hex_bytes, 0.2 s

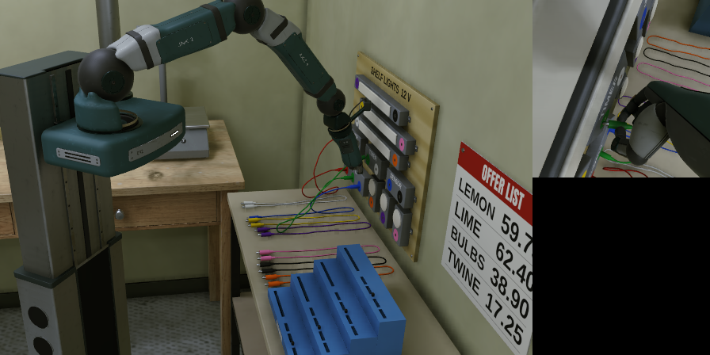R 282 660 1605, 36 58 73, 11 75 -65, 1, tips 13 34 107, 19 53 109, 7 46 61. Base. Camera 854, 1 41 91, 100 -2 0

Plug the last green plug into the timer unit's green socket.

7A97FF7D1800800800FFF80182E7DF8037E67E780080080C800800800
